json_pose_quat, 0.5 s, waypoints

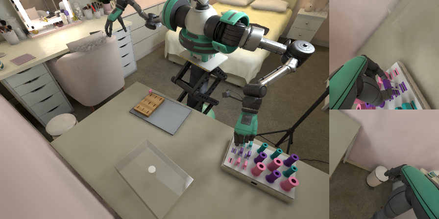R 382 -404 307, 0 0 -100, 100 0 0, 96, tips 15 -12 123, 21 106 124, 4 106 125, -13 107 122, -28 104 102. L 350 547 123, -5 20 -98, -94 -34 -2, 11, tips 15 -28 124, 16 -63 125, 7 -45 63, -10 -43 56, -22 -41 51. Base. Camera 823 643 719, -42 -54 -73, -78 63 -2
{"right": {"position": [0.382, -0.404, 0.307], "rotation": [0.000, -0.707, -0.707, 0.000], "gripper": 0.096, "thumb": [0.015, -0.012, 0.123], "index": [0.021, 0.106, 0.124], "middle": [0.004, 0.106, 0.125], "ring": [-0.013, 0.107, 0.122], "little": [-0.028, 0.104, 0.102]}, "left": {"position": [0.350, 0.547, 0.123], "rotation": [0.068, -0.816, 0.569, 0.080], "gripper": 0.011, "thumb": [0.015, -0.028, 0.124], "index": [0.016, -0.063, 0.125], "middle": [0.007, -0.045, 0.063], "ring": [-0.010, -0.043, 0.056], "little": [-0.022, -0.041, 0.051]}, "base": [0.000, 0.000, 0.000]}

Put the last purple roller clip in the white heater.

{"right": {"position": [0.382, -0.404, 0.306]}, "left": {"position": [0.349, 0.550, 0.113], "rotation": [0.070, -0.816, 0.568, 0.081], "gripper": 0.000, "thumb": [0.017, -0.042, 0.121], "index": [0.018, -0.049, 0.121], "ring": [-0.010, -0.043, 0.055], "little": [-0.021, -0.041, 0.051]}}
